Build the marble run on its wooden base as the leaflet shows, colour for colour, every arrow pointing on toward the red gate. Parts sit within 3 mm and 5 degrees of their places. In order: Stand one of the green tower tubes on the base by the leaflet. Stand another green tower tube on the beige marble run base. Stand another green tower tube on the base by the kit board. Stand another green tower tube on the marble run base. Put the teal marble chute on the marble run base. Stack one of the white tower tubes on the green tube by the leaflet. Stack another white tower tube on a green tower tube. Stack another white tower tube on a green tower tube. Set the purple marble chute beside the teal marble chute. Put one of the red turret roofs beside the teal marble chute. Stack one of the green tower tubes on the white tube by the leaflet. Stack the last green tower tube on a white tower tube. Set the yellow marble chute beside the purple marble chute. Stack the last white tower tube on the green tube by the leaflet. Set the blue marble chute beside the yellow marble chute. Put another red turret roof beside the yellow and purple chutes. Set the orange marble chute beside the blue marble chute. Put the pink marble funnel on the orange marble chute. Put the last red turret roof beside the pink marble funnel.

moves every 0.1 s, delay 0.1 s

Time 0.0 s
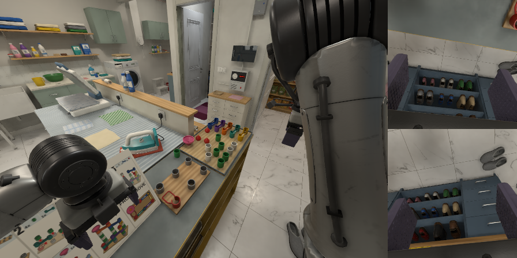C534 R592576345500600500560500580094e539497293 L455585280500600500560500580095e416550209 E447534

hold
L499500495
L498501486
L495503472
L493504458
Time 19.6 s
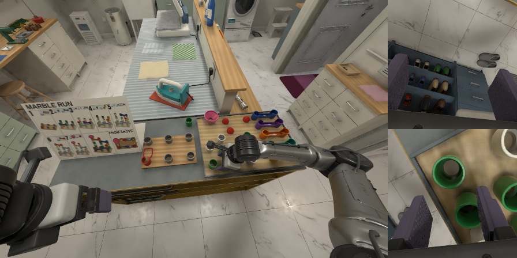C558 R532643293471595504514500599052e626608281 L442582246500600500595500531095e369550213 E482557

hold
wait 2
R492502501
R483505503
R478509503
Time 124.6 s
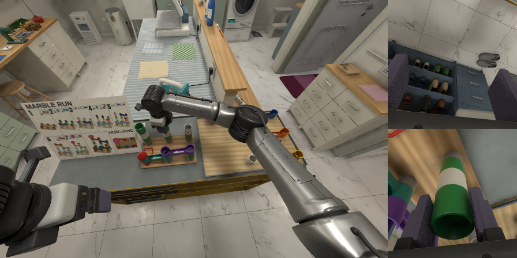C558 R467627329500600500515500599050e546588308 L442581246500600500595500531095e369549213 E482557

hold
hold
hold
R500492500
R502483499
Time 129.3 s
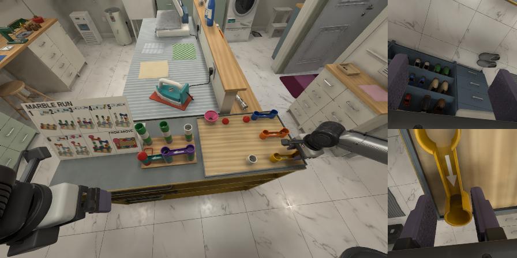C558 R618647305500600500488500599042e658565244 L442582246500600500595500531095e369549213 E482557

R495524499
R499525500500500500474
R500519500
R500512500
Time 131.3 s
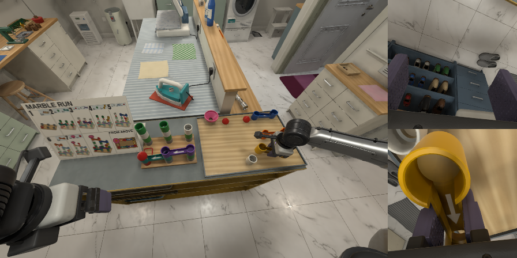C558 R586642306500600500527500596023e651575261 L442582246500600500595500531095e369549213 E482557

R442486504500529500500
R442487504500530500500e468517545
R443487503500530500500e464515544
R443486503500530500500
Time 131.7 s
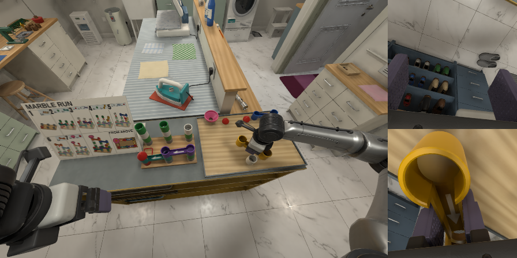C558 R561635307501600500566499576023e637583280 L442581246500600500595500531095e369549213 E482557

R442487503500530501500
R442486503500529501500
R443486503500528500500
R443486503500525500500e447506532
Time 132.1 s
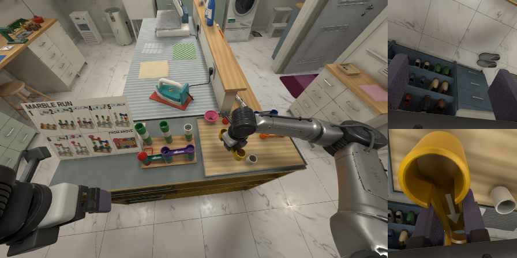C558 R535629309500600500591500540023e616589297 L442582246500600500595500531095e369549213 E482557

R444487503500523501500e446501528
R451489503500519501500e452501521
R460491502500513500500
R473493501500507500500
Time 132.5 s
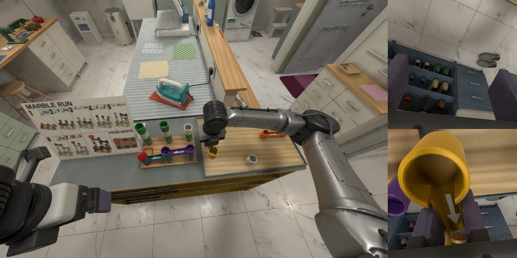C558 R514624310500600500599500513023e595590306 L442581246500600500595500532095e369549213 E482557

R484496501
R493498500
R498499500
hold
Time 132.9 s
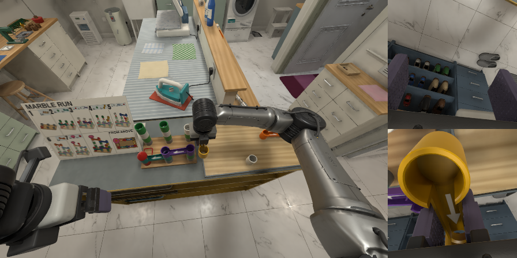C558 R509623310500600500599500511023e590590308 L442582246500600500595500531095e369549213 E482557

hold
R493501506
R484501512
R474501517
R471502519501499500500
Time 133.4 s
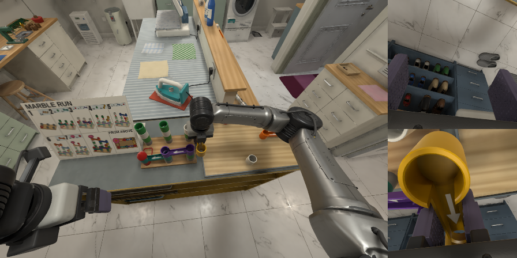C558 R505624313500600500599500511023e583590309 L442582246500600500595500531095e369549213 E482557

R477505515
R486508509
R494510504
R499510501
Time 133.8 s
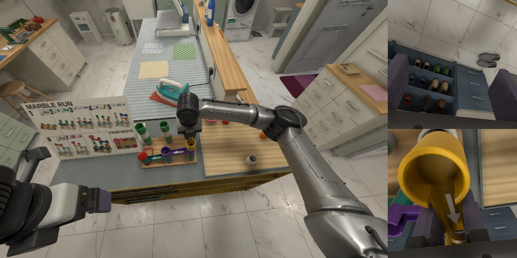C558 R496626319500600500599500512023e576591310 L442582246500600500595500531095e369549213 E482557

R500510500
R501509500
hold
hold
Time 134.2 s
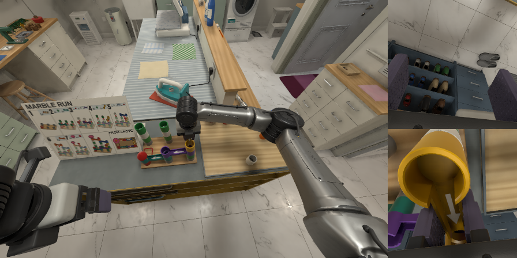C558 R496630319500600500599500512023e577593309 L442582246500600500595500531095e369549213 E482557

hold
R500502500500501500519
hold
R500502500500500500500
hold
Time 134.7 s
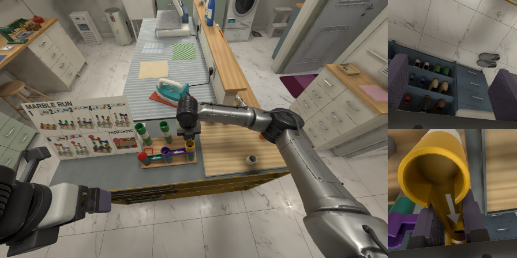C558 R496630319500600500599500511023e577593309 L442582246500600500595500531095e369549213 E482557

hold
hold
hold
hold
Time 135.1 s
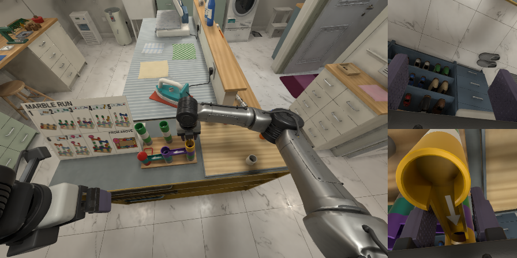C558 R496630319500600500599500512042e577593309 L442582246500600500595500532095e369549213 E482557

hold
hold
R500491500
R501481500
R502469500
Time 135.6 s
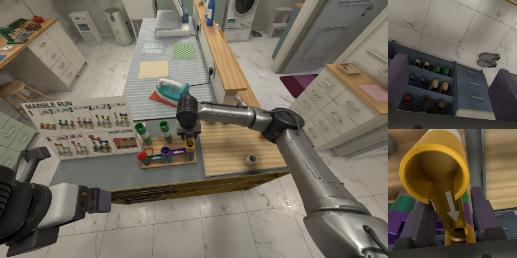C558 R496626319500600500599500512042e577591310 L442582246500600500595500531095e369549213 E482557

R506464499500498500510e505479504
R519475495500494500500e520475502
R533492491500490500500e534480498
R544506489500486500500
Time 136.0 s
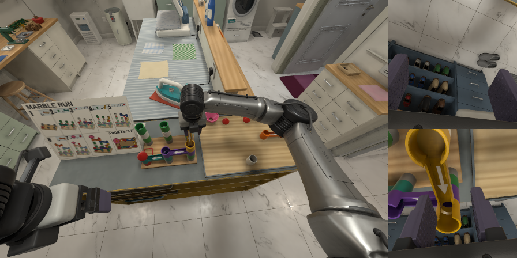C558 R504616317500600501598500520044e585582310 L442581246500600500595500531095e369549213 E482557

R548512487500483500500
R548514487499481499500
R546514488499481499500
R545514489500481500500
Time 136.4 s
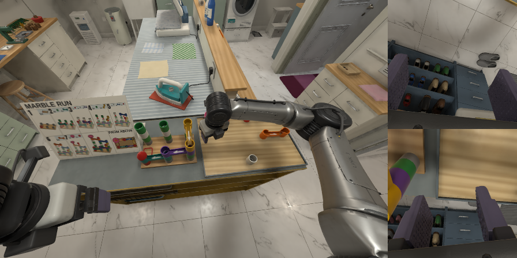C558 R525621312500600500589500546052e606583303 L442581246500600500595500532095e369549213 E482557

R544514489500481500500
R543513489500481499500
R543513489500481499500
R544514489499482500500
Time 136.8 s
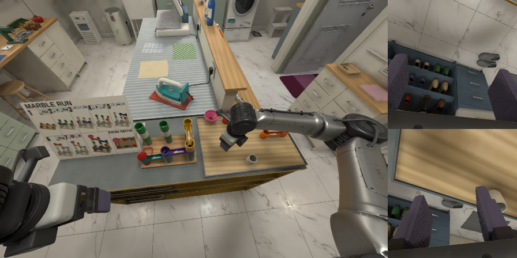C558 R544627307500600501572500569052e624583292 L442581246500600500595500531095e369549213 E482557

R546514489499482500500
R548514488500481500500
R548515488500482500500
R541520489500485500500
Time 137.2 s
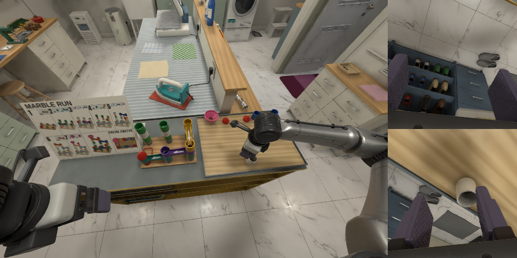C558 R564633302499600500550500587052e642579275 L442581246500600500595500531095e369549213 E482557

R531523492500488499500
R517521496
R506515499500498500500
R501508500
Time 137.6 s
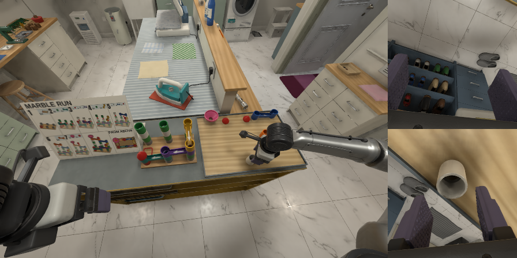C558 R573642300500600500540500592052e647578268 L442581246500600500595500532095e369549213 E482557

hold
hold
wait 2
R497507501
R496515502
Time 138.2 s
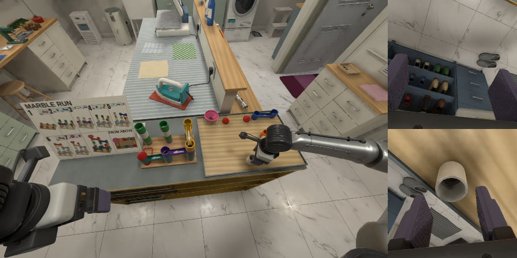C558 R573643300500600500540500592052e646579269 L442581246500600500595500531095e369549213 E482557

R496523502
R498526501500500500480
R500521500
R500513500
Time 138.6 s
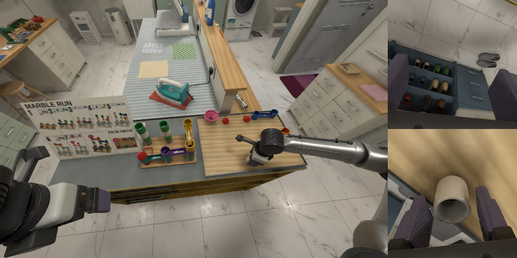C558 R572653300500600500540500592052e644583271 L442581246500600500595500531095e369549213 E482557

R500506500
hold
hold
R500500500500500500490
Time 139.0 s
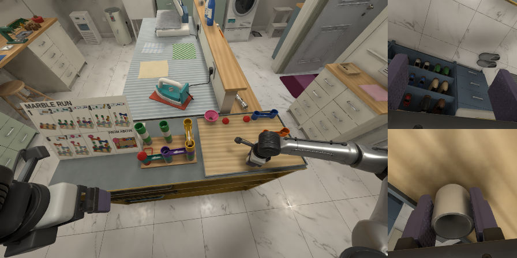C558 R572655300500600500540500592039e644584271 L442581246500600500595500531095e369549213 E482557

R500500500500500500490
R500500500500500500490
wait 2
R500491500
R500480500
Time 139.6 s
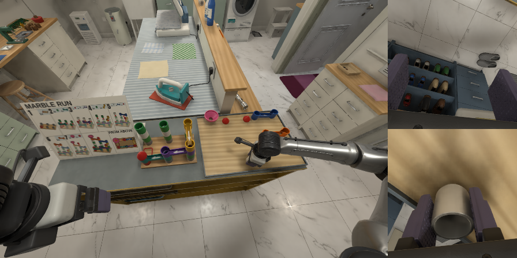C558 R572654300500600500540500592039e644583271 L442581246500600500595500532095e369549213 E482557

R499465501
R495453501
R488449502500499500500
R480451504500498500500e490491516
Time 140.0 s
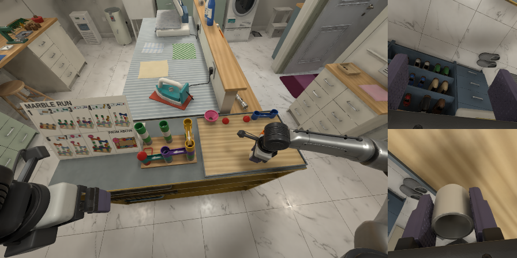C558 R569635301500600500540500592039e645579271 L443581246500600500595500531095e369549213 E482557

R469456506500497500500e480495528
R460463509500497500500
R452474510499497500500
R448482510499497500500
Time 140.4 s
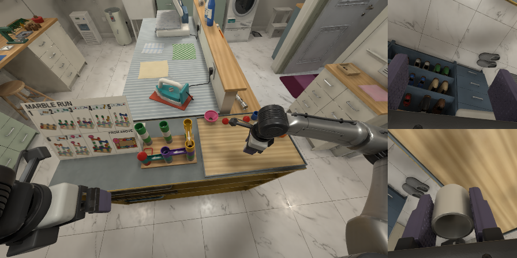C558 R553620304500600500536500593039e633579286 L443581246500600500595500531095e369549213 E482557

R446488511500497500500
R445491511501497500500
R445493511501497500500e448502532
R445493511500497500500e447498528
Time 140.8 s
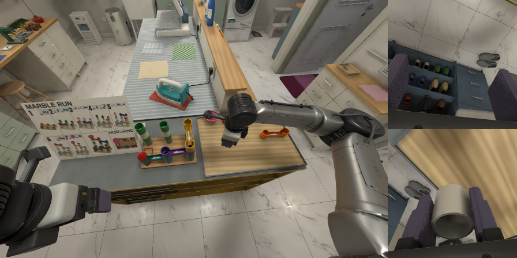C558 R529616309501600500531500595039e610581302 L442582246500600500595500532095e369549213 E482557

R445492511500497501500
R445492511500496501500
R445493511500496501500
R446493511501497500500
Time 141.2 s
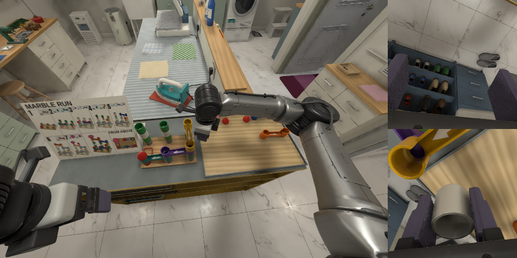C558 R505612313500600499526501596039e586580310 L442581246500600500595500532095e369549213 E482557

R446492511501497500500
R446492511500497501500
R445492511500497501500
R445493511501496501500
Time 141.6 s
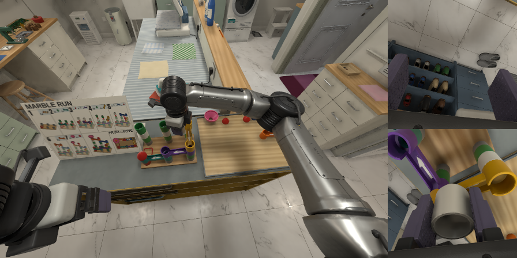C558 R481608318500600499522501598039e561577312 L442581246500600500595500531095e369549213 E482557

R445493512501497500500e444486494
R445493512501497500500
R445493512501497501500
R447495511500498501500
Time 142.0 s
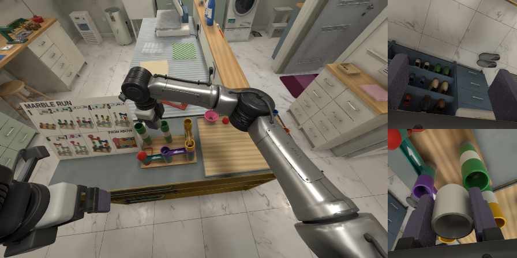C558 R457605322501600500517500598039e536571308 L442581246500600500595500532095e369549213 E482557

R451501510500498501500
R458507509
R474512507
R489513504
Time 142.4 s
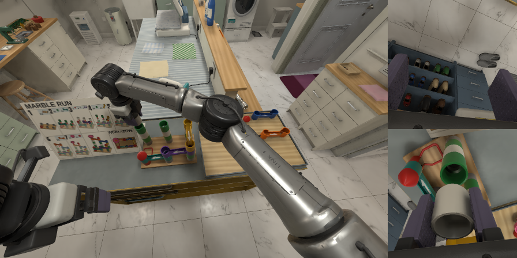C558 R440607325500600499516501599039e516570298 L442581246500600500595500532095e369549213 E482557

R498509503
hold
hold
R501505501
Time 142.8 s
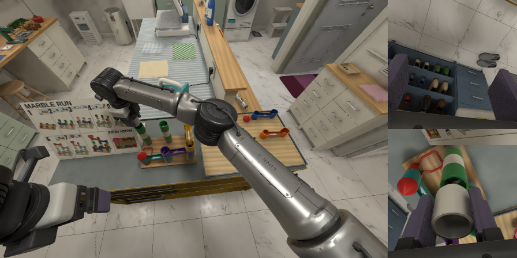C558 R439609326500600500516500599039e515571297 L442581246500600500595500531095e369549213 E482557

R503511500
R503512500
R501510500
R500509501
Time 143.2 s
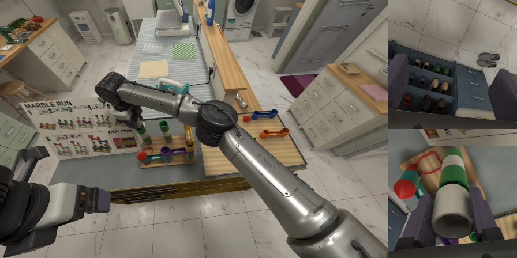C558 R440614326500600500516500599039e516573298 L442581246500600500595500531095e369549213 E482557

R500508500
R500505500
hold
R500502500500499500500
hold
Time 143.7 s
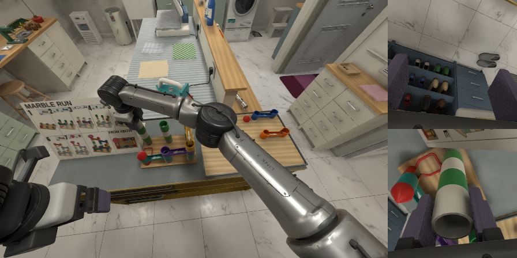C558 R440616326500600500515500599039e516575298 L442581246500600500595500532095e369549213 E482557

hold
R500500500
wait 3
R500500500500500500513
hold
hold
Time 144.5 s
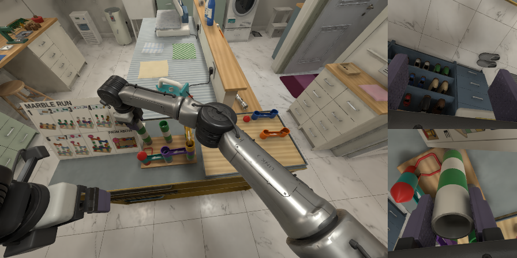C558 R439616326500600500515500599039e516575298 L442581246500600500595500532095e369549213 E482557

hold
hold
hold
R500492500
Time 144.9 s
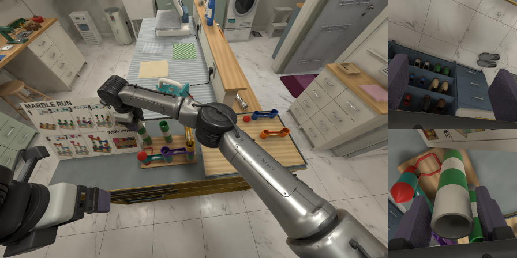C558 R439616326500600500515500599052e516575298 L442581246500600500595500531095e369549213 E482557

R500482500
R502470501
R508464502500500500490
R524474506
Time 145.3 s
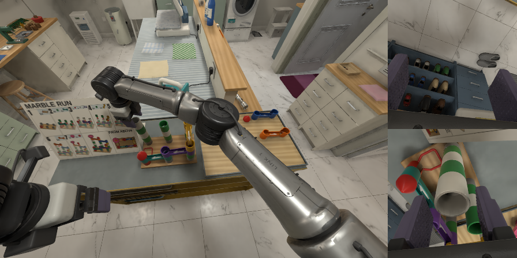C558 R441604326500600500515500599052e517569299 L442581246500600500595500531095e369549213 E482557

R539492510500499500500
R551506513500498500500e553507525
R558512514500498499500
R560515515499498499500
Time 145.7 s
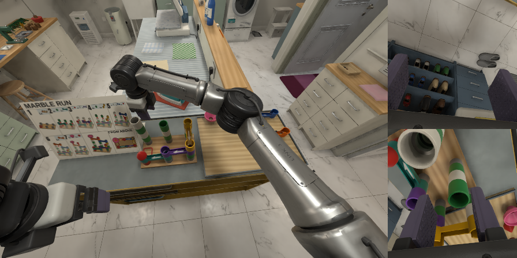C558 R461603332500600501513499599042e539570309 L442580246500600500595500532095e369549213 E482557

R560515515499497500500
R560515515499497500500
R560515515499497500500
R560515515500497500500e556508500
